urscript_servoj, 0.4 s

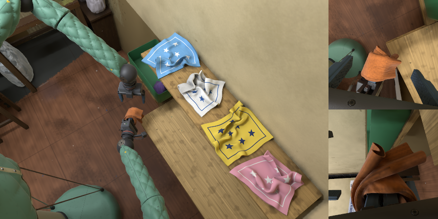R joints 50 21 -104 93 -55 -34 -173, 664 207 882, 61 77 -21, 9 -32 -94, 4. L joints 91 45 -125 104 -91 54 109, 695 233 973, -9 -10 -99, 78 -63 0, 105. Torso joints 931. Base. Camera 525 -362 2079, 23 37 -90, 83 -55 -2
servoj([0.8728, 0.3661, -1.8104, 1.6160, -0.9577, -0.5905, -3.0231]) # right
rq_move(247) # right
servoj([1.5872, 0.7796, -2.1823, 1.8229, -1.5859, 0.9406, 1.9006]) # left
rq_move(11) # left
set_torso([0.931])
set_base([0.000, 0.000, 0.0000])

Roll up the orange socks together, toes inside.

servoj([0.9100, 0.3563, -1.8576, 1.6227, -0.9510, -0.6230, -3.0233]) # right
rq_move(251) # right
servoj([1.5901, 0.7862, -2.1836, 1.8298, -1.5877, 0.9417, 1.9004]) # left
set_torso([0.929])
set_base([0.000, 0.000, 0.0001])
